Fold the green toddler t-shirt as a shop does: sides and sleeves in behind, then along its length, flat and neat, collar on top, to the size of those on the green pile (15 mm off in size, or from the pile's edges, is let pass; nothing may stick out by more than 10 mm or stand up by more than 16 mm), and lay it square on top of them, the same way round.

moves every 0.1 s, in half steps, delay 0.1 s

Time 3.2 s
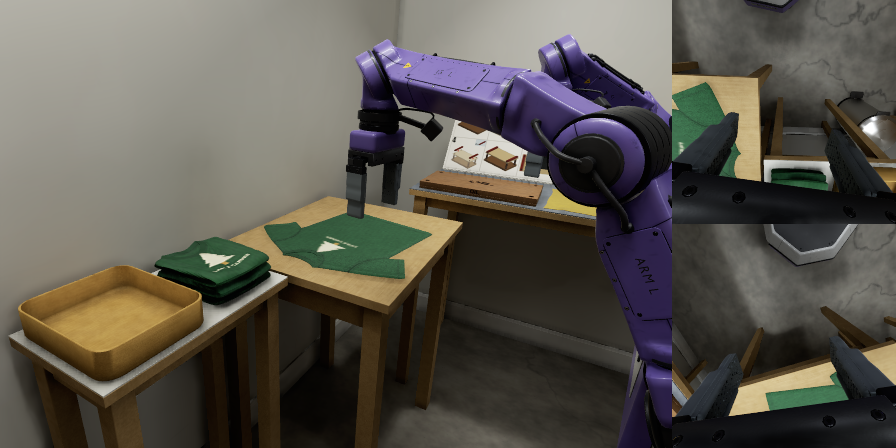C520 R609545463500600500438500421094e683527476 L519553417500600500438500421094e572516354

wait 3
Re500498504 Le501492498
hold
R500502500e502494510 Le504482497
Re503492511 Le504478497
Re504490513 L500502500e505472496
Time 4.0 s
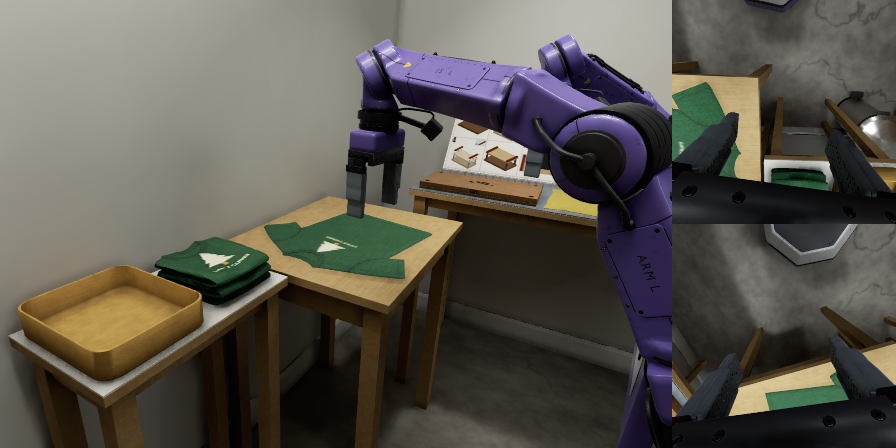C520 R609545463500600500439500421094e683527477 L519553417500600500438500421094e572515354

Re503488515 Le505470496
Re502488517 Le505466496
Re502486517 Le505462496
Re504484518 Le503460495
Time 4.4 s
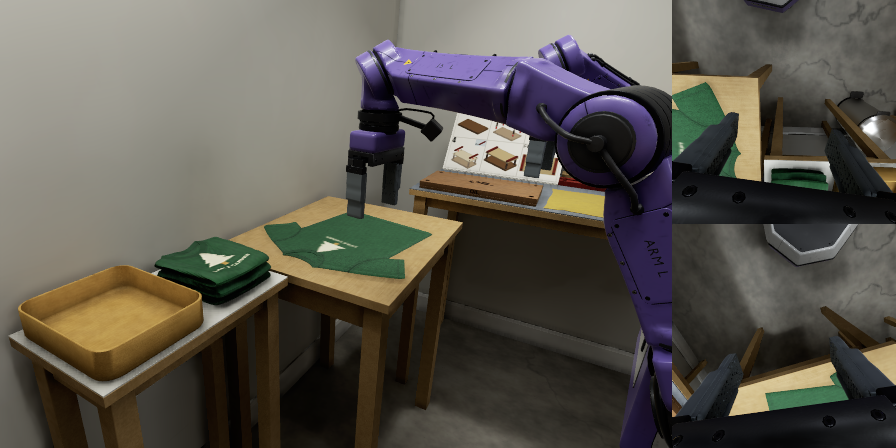C520 R609545463500600500439500421094e684525479 L519553417500600500438500421094e572511354

Re504482518 Le502456496
Re503480520 Le502454496
Re503480520 Le504450497
Re503478520 Le503448499
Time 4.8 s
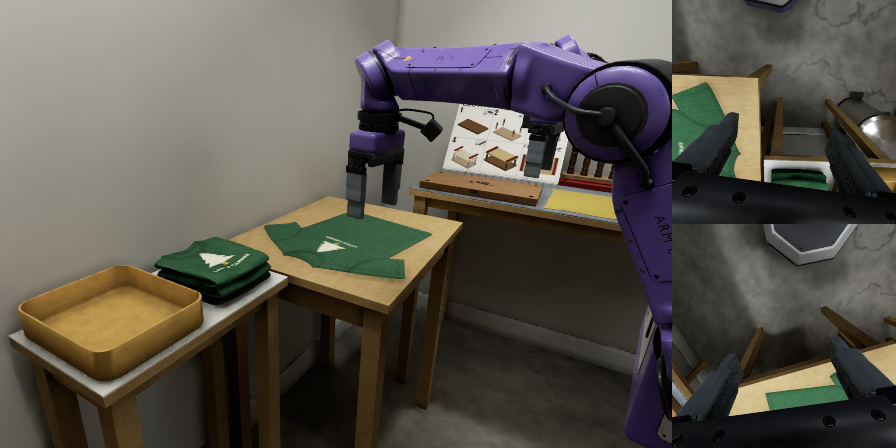C520 R609545463500600500438500421094e684522482 L519553417500600500438500421094e573504353

Re505476521 Le503446499
Re505474521 Le500446500
Re506474519 Le499444502
Re504472518 Le499444502
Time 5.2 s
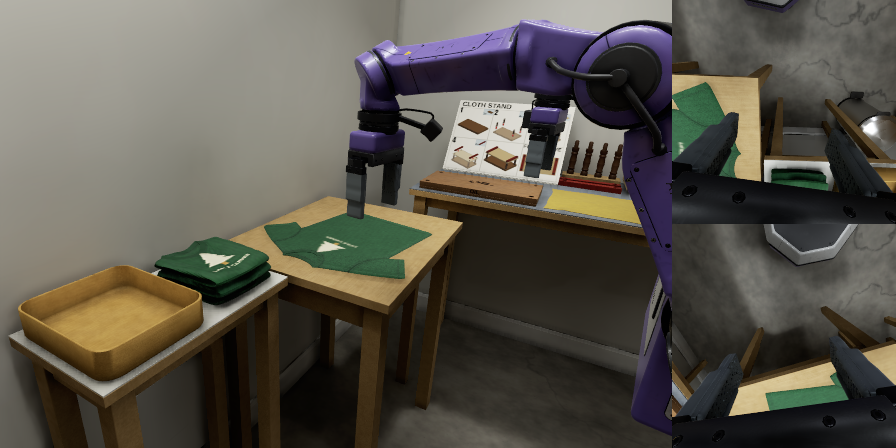C520 R609545464500600500438500421094e685519485 L519553417500600500438500421094e573496353

Re504472518 Le498444504
Re505472516 Le495444504
Re505470516 Le495446504
Re504470513 Le495446506
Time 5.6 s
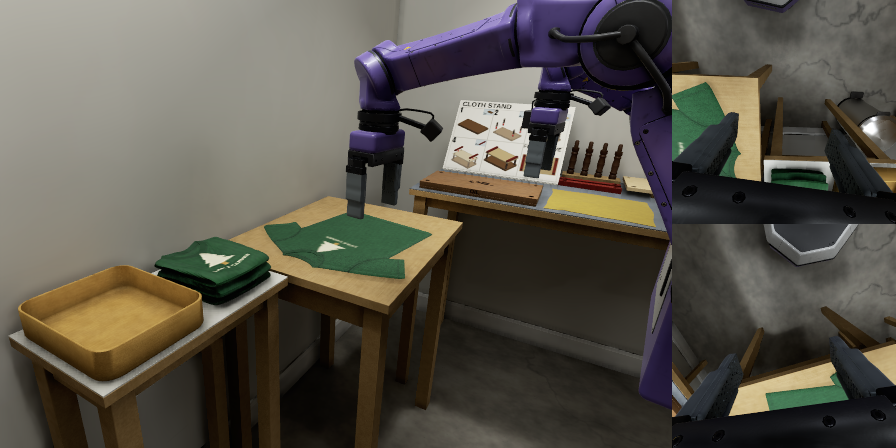C520 R609545464500600500438500421094e686514488 L519553417500600500438500421094e573487354

Re504470513 Le494448508
Re504470513 Le494448508
Re503470513 L501500498e493448510
Re503468513 Le493450510
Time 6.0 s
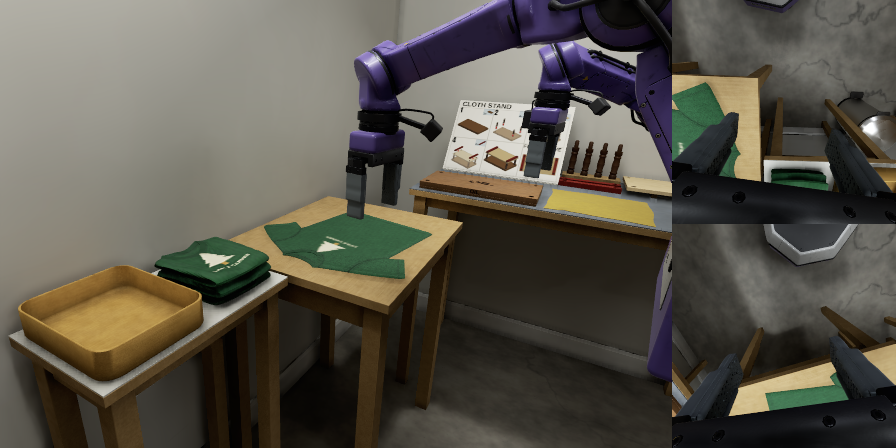C520 R609545464500600500438500421094e686509490 L519554417500600500438500421094e572479355

Re503468511 Le492452512
Re503468511 Le490454511
Re502470510 Le489454512
Re502468510 Le489454512
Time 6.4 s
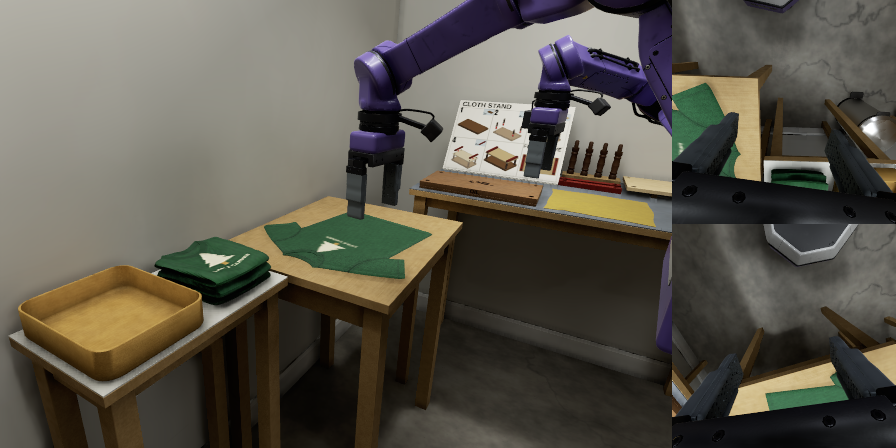C520 R609545464500600500439500421094e687505492 L519554417500600500438500421094e570471356

Re502468510 Le488454514
Re503466508 Le488454514
Re503466508 Le488456514
Re501466507 Le487458516
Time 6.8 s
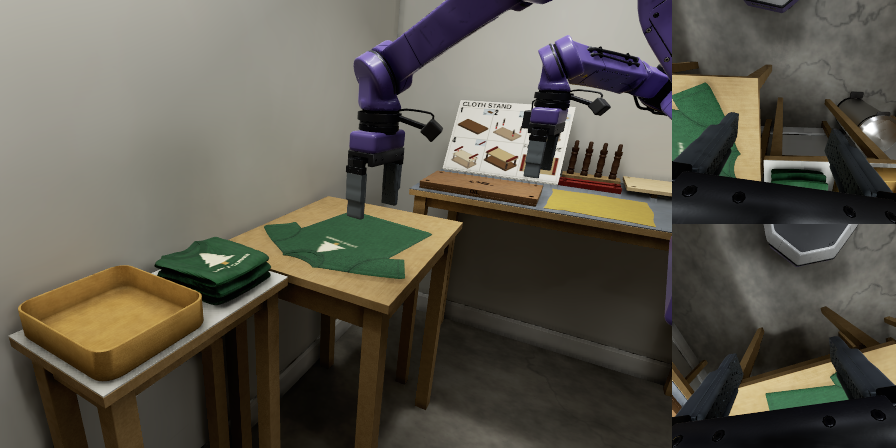C520 R609545463500600500439500421094e687500493 L519553417500600500438500421094e569464359

Re501466507 Le487458516
Re501466507 L500498500e487458516
Re499466506 Le487460516
Re499468506 Le487464516
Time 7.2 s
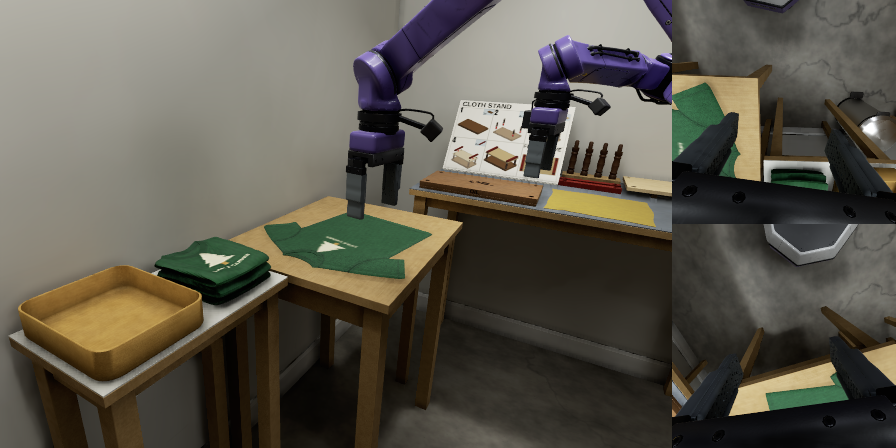C520 R609545464500600500438500421094e687494494 L519553417500600500438500421094e566458361

Re500470504 Le488468514
Re500474504 Le489472512
R501498498e500476504 Le490476511
Re499480502 Le491480509
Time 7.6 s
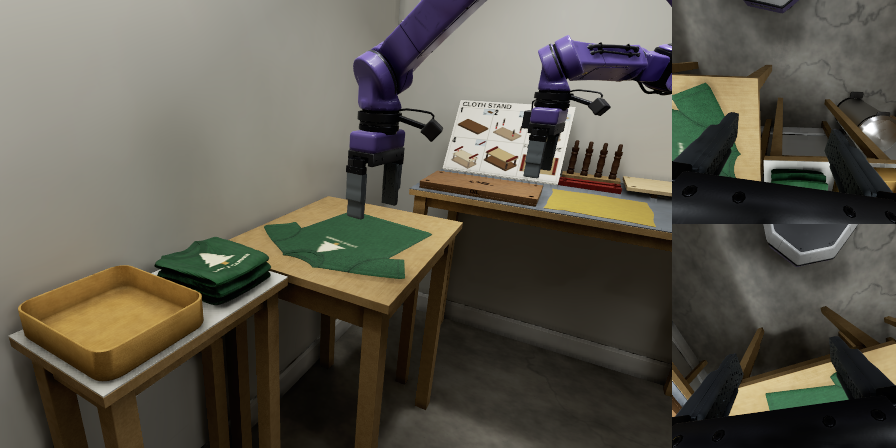C520 R609545463500600500438500421094e687489495 L519553417500600500438500421094e565453364

Re499482502 Le494482508
R500498500e499484502 L500498500e495484506
Re499486502 Le495486506
R500498500
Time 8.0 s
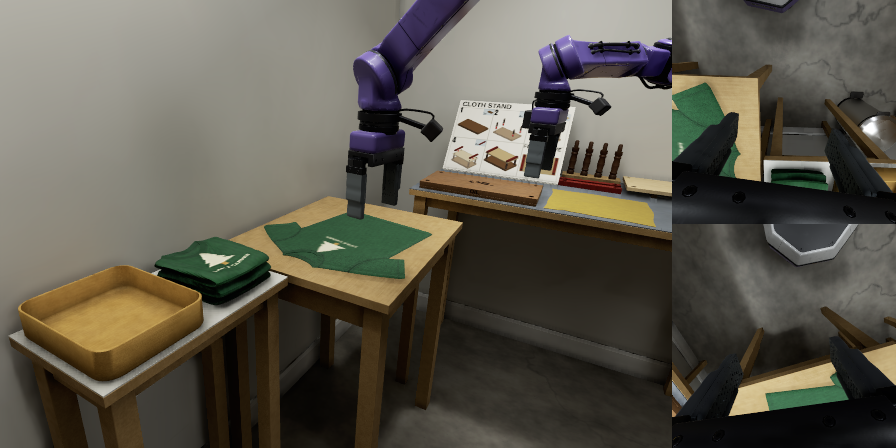C520 R609545463500600500439500421094e687486496 L519553417500600500438500421094e563450365

hold
Re500494500 Le499494502
hold
hold
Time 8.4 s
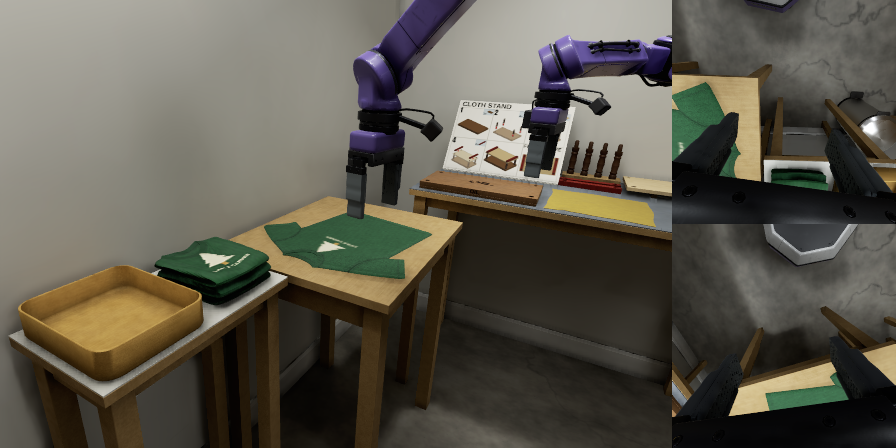C520 R609545463500600500439500421094e687485496 L519553417500600500438500421094e563449366

hold
hold
B500500499
B501500492
B503500481
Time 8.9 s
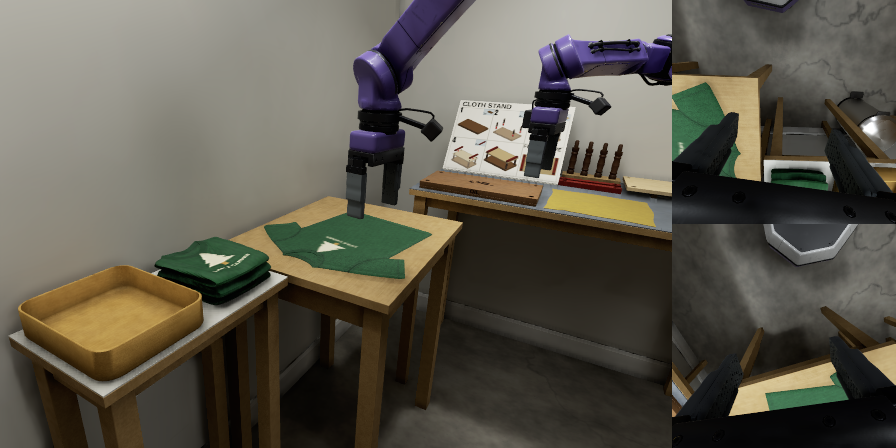C520 R609545463500600500438500421094e687485496 L519553417500600500438500421094e563448366

B506500469
R503500504 B508500459
L500500504 B509500449
B510499440
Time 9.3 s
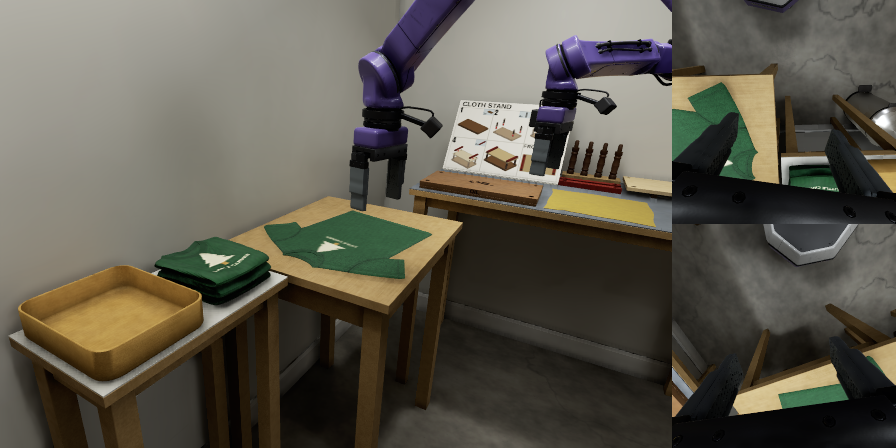C520 R616545468500600500432500426094e695485494 L522553429500600500432500427094e561448374

L504498502 B512499432
B513499427
R502500501 B513499424
B514499422
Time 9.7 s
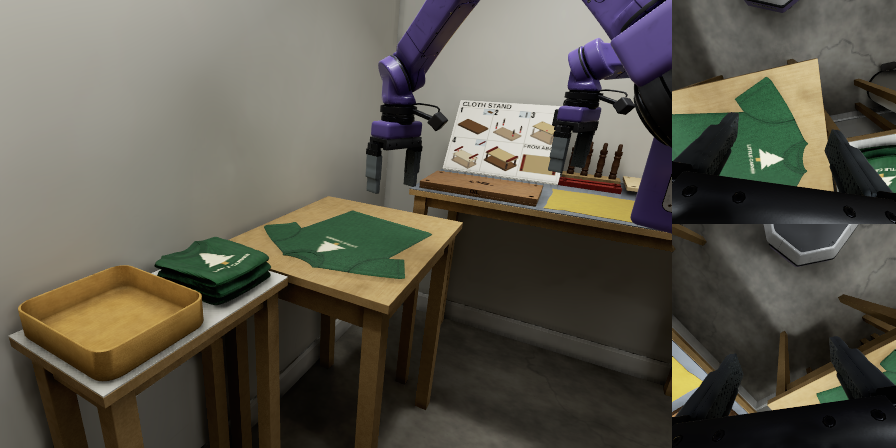C520 R633545476500600500419500441094e716485486 L533553457500600500419500441094e561448395

B514499421
B514499422
B513499426
B512499431
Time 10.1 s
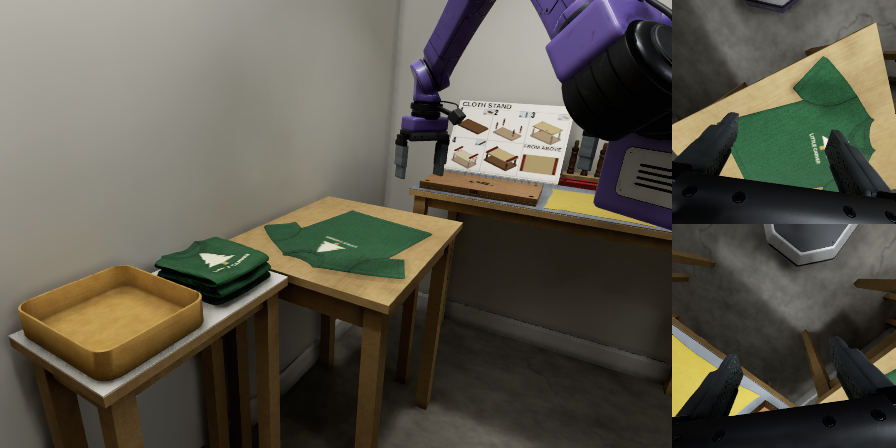C520 R655545482500600500408500462094e739485471 L554553486500600500407500462094e566448420

B511499438
B510499446
B508499455
L498500499 B506500465
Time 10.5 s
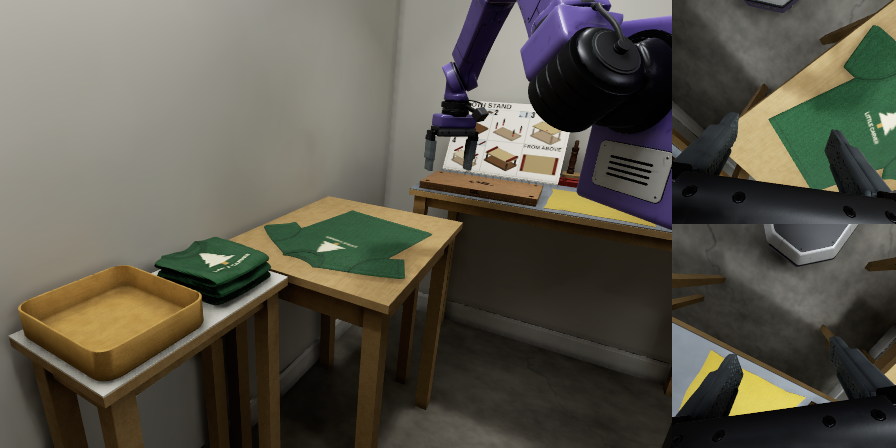C520 R674545482500600500402500480094e753485456 L575553506500600500402500480094e575448438

B504500476
R496498498 L496500498 B502500488
R496498500 L495500497 B505500497
B517500501
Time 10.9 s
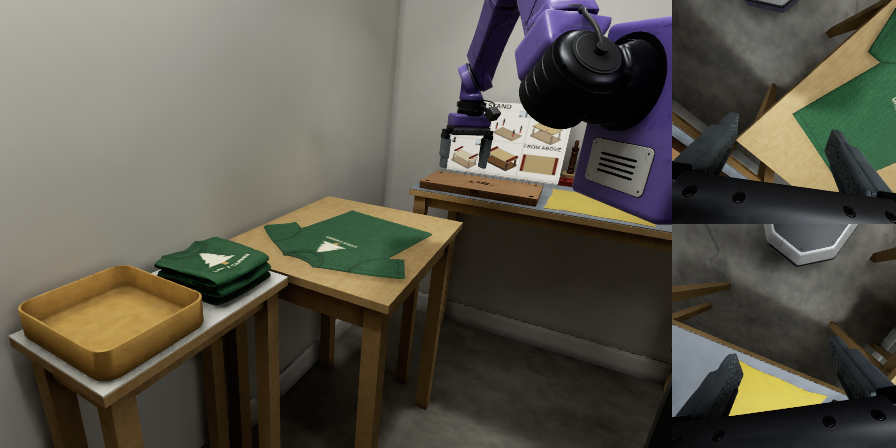C520 R681545481500600500401500488094e759485449 L585553513500600500401500488094e579448445

B532500501
B545500501
B553500501
B556500500
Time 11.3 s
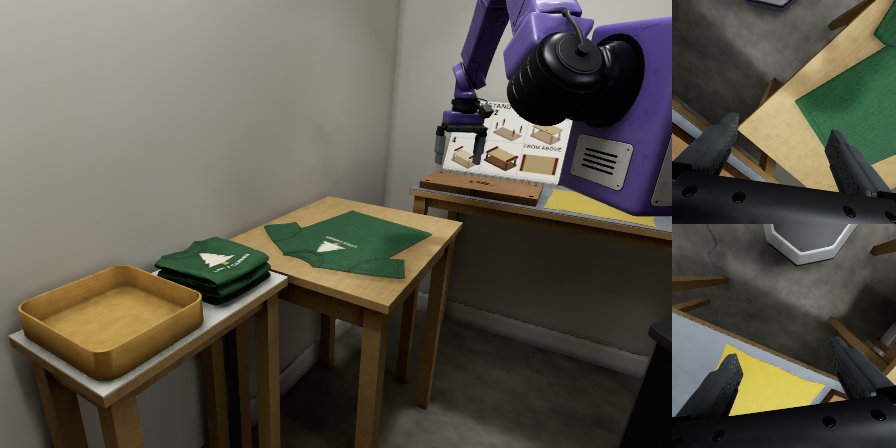C520 R679544492500600501401500488094e757485461 L583553524500600501401500488094e577448457

B553500500
L500496496 B545500500
B532500500
B516500500
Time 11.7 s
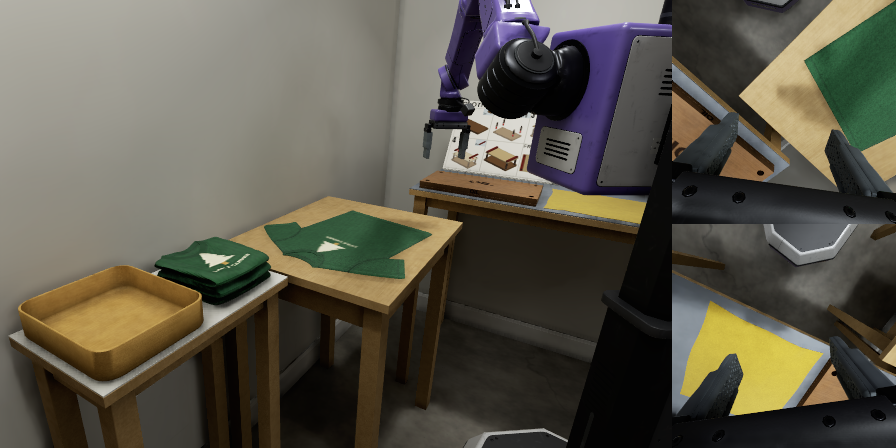C520 R677545516500600500401500488094e754485483 L580554547500600500401500488094e575448480

B504500504
B501500511
B504500521
B507500532
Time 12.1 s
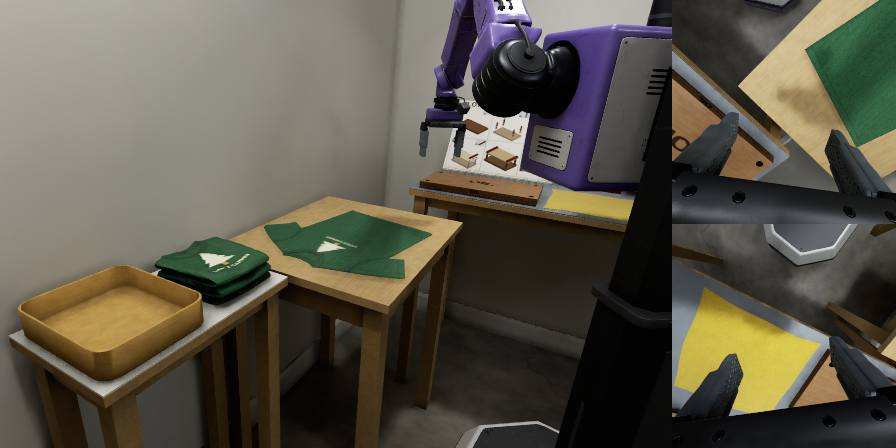C520 R675544520500600500401500486094e753485490 L578553550500600500401500487094e573448483

R495504509 L495506506 B509500542
B511500551
B513501558
B515501565
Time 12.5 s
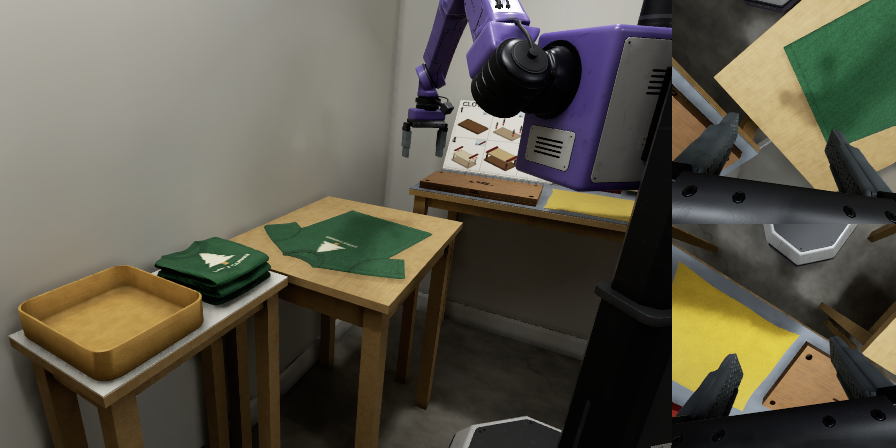C520 R662545528500600500403500475094e743485506 L562553547500600500403500475094e566448479

B516501570
L497502501 B516501575
R497500501 B517501579
B518501581
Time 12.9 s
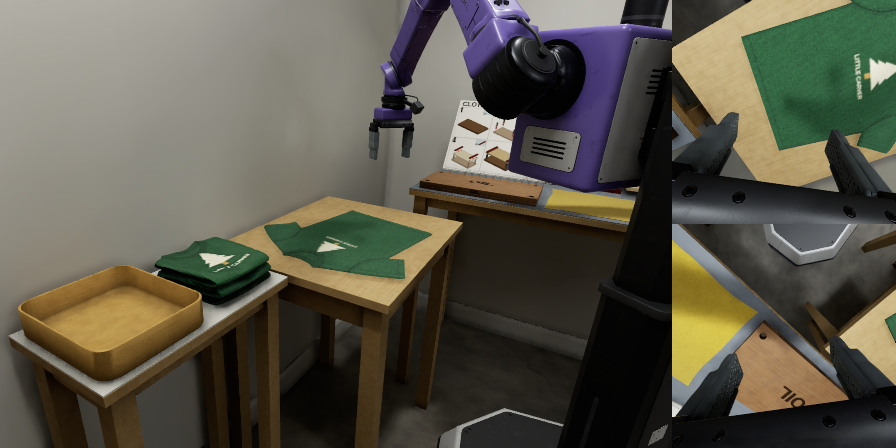C520 R638545538500600500410500456094e722485533 L536553535500600500410500456094e554448469

B518501582
B518501581
B518501579
R500500500 B517501575
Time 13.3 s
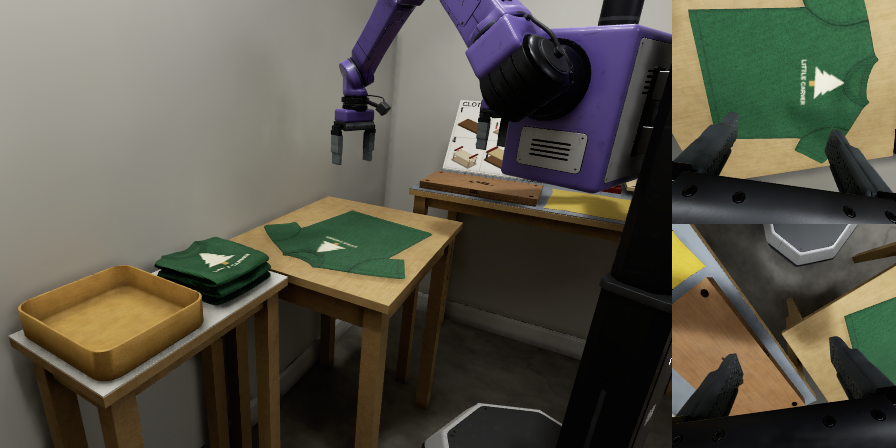C520 R608545542500600500424500435094e691484558 L510553514500600500424500436094e543448455

B515501571
B514501564
B513501557
B511501549
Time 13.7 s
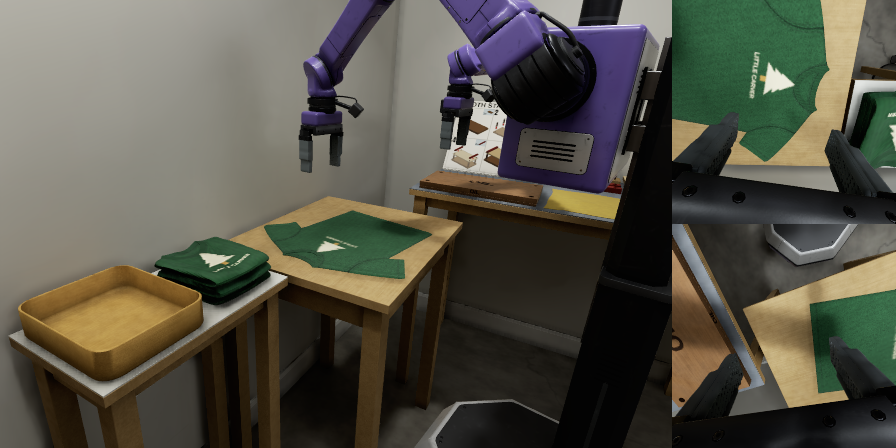C520 R582545540500600500439500421094e659484573 L492553492500600500439500421094e536448441

R502500501 L501500503 B509501540
B507501529
R504500500 B504500519
L504498502 B502500509
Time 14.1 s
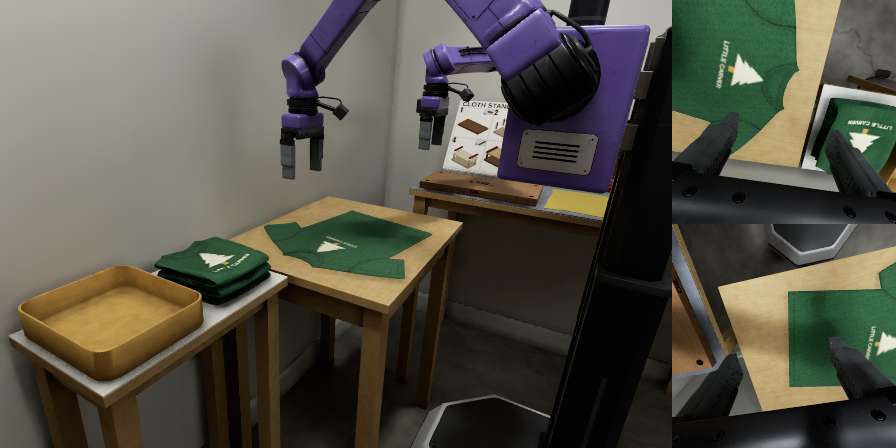C520 R566545536500600500450500414094e639484578 L483553477500600500449500414094e534448433

R505500503 L503498504
R504498502
hold
L500500500
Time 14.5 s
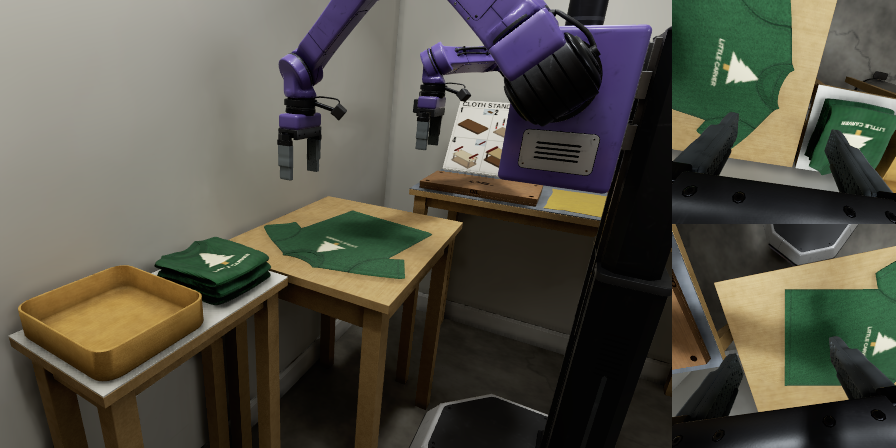C520 R565545535500600500451500413094e637485579 L483553476500600500451500413094e534448432

hold
hold
hold
R495500504500496500460 L498500504500504500460
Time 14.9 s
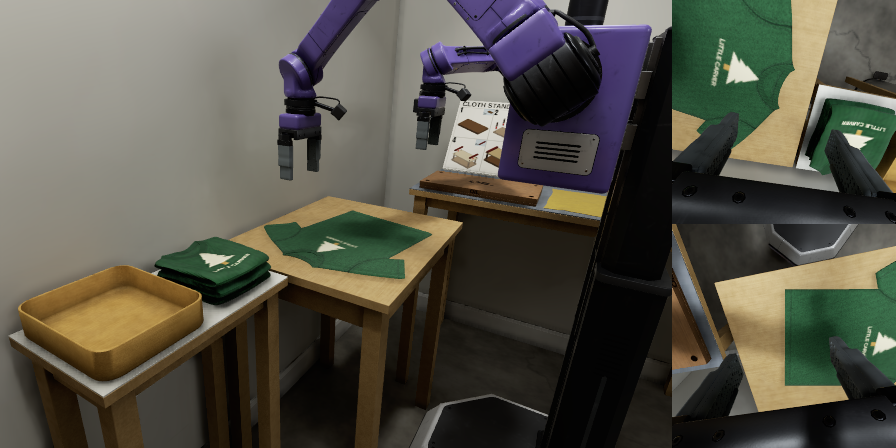C520 R565544535500600500451500413094e637485579 L483553476500600500451500413094e534448432

R487500507500492500460 L496500507500510500460
R478502511500486500465 L492502512500518500465
R471502517500480500500 L487502516500524500500
R465504520500476500500 L485504519500532500500
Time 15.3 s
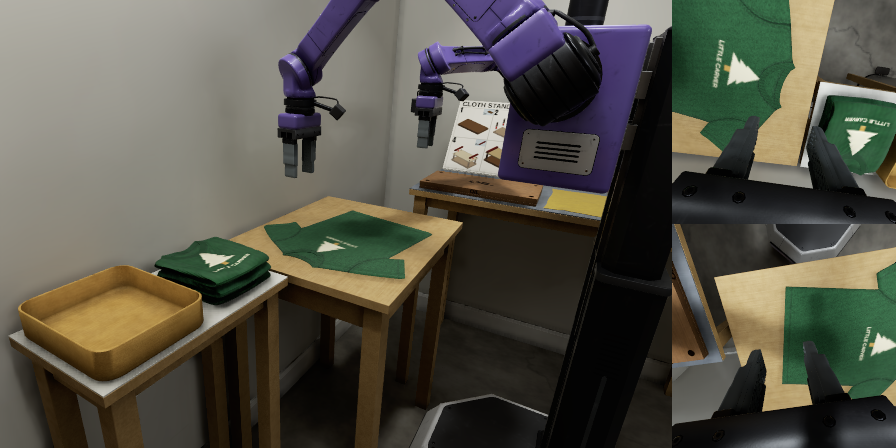C520 R563545537500600500455500411042e636484579 L482553477500600500446500416042e533449432

R460506525500472500500 L485504524500538500500
R458510525500468500500 L484506526500540500500
R455512526500468500500 L483508525500542500500
R458516525500466500500 L483512525500542500500
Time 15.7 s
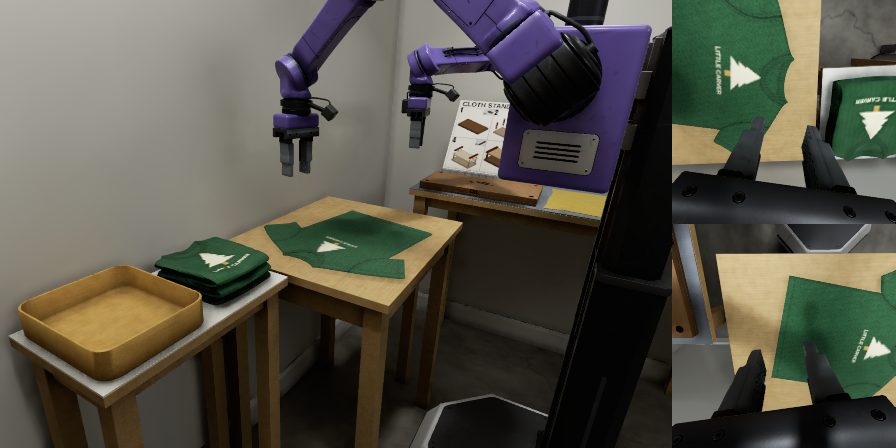C520 R557546540500600500469500405042e632485579 L480554481500600500430500428042e530452432

R458518525500466500500 L484514523500542500500
R460520525500466500500e473518500 L484514523500542500500
R460522525500468500500 L486516522500542500500
R463524524502468501500 L486518522500542500500
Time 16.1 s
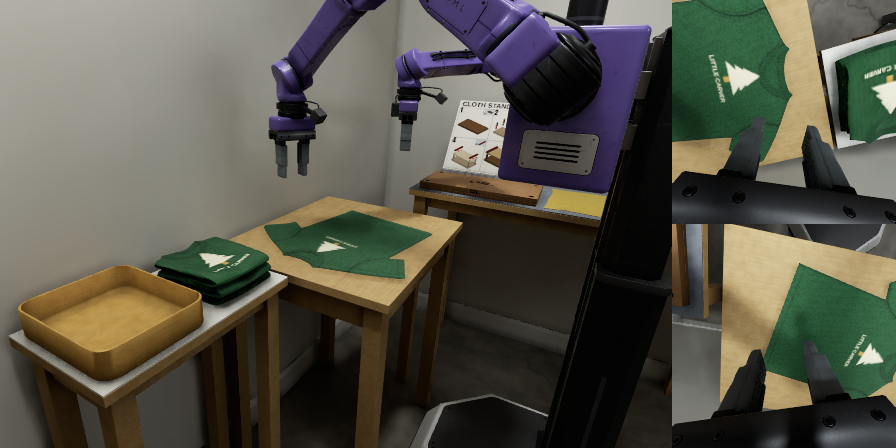C520 R551549544500600500487500401042e627486578 L477556485500600500416500446042e526456433

R463526524501468503500 L487520520500542500500
R464528522499466502500 L487522520502542501500
R465532520500466500500 L488522519502542501500
R468532519500466500500 L489524517502542501500
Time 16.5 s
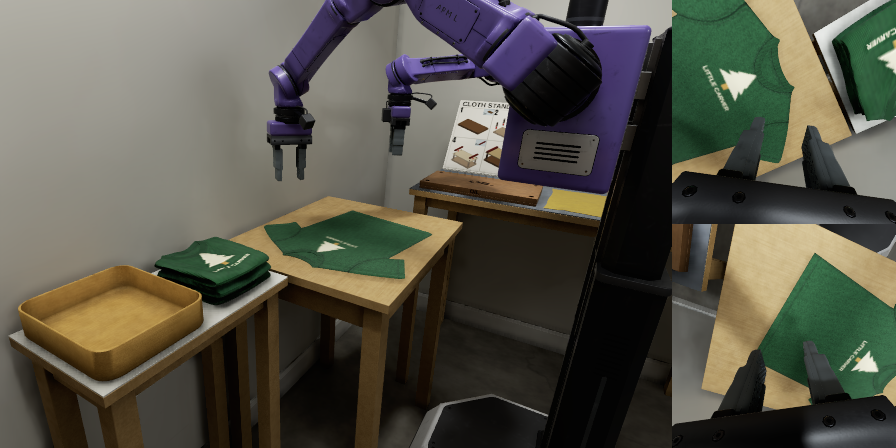C520 R545553548500600500505500400042e623489578 L475559488500600500406500467042e523461434

R469534520500468500500 L489526517500542500500
R469536520500468500500 L490526515500542500500
R470538518500468500500e477530497 L490528515500542500500
R471540517502468501500e481528497 L491530513500542500500
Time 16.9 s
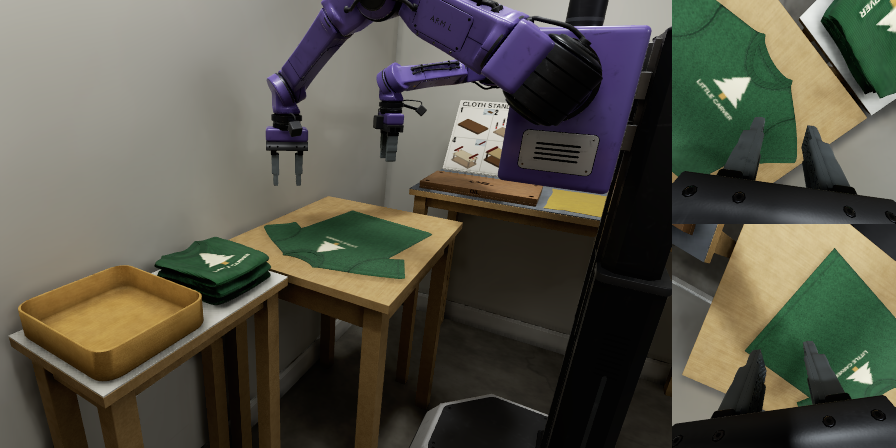C520 R540558552501600500523499403042e619491578 L473563491500600500401500489042e520466435

R473542518501466503500e479532496 L491532513500542500500
R476544517499466502500 L494534512500542500500
R476544517500466500500 L494534511500542500500
R477544515500468500500 L493536510502540501500
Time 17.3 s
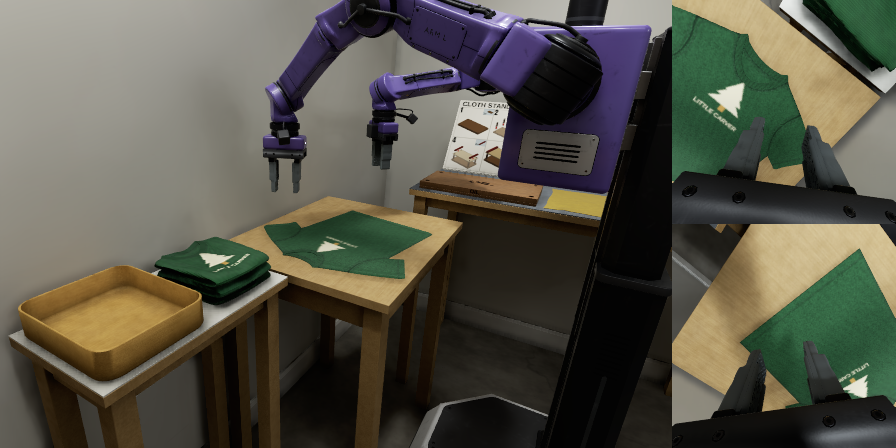C520 R536565554500600500540500409042e616496577 L472568493500600500401500512042e518471436

R477546515500468500500 L494538508500542500500
R479546514502468501500 L495538506500542500500
R479548514500468500500 L497538505500542500500
R482550513500466500500 L497540505502542501500
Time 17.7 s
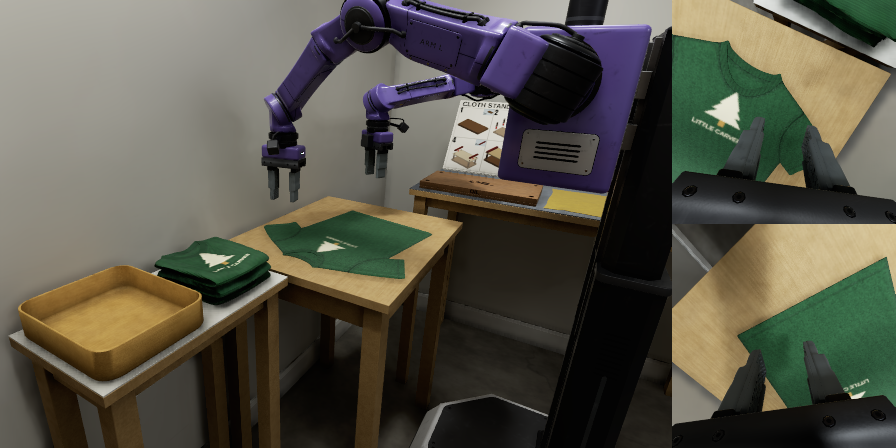C520 R532572557501600500556500417042e612500576 L471574494500600500406500535042e516477436

R482550513499466502500 L497542505502542501500
R483550511499466502500e484530492 L498542504500542500500
R483552511501468503500e488534492 L499544502500540500500
R486556511502476501500e483536489 L499550502500530500500
